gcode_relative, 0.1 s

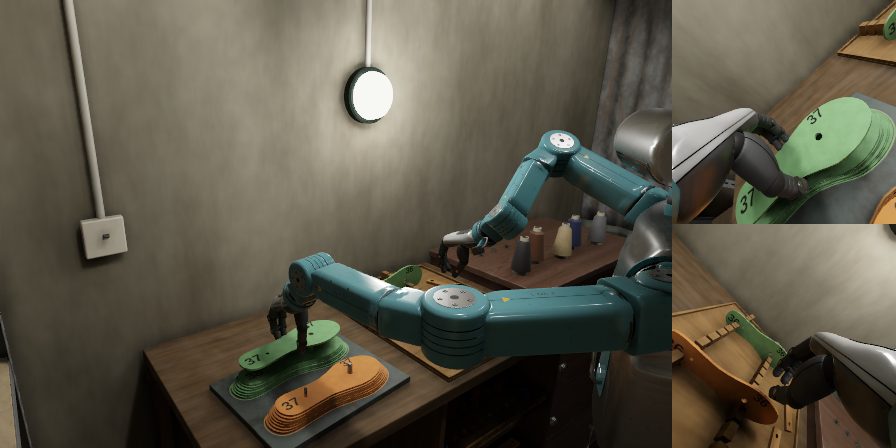R 521 -91 135, 17 -15 -97, 93 -29 21, 13, tips 15 33 125, 24 61 125, 6 61 126. L 696 344 82, 2 -1 -100, -97 26 -2, 56, tips 16 -10 125, 24 -83 125, 7 -79 125. Base. Camera 115 996 614, 55 -78 -30, -81 -58 0

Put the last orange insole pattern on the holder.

T1 G91 G1 X0.0 Y-0.1 Z-3.5 A0.0 B0.0 C0.0 S12.5
T2 G91 G1 X0.6 Y0.2 Z-0.5 A0.0 B0.0 C0.0 S41.0
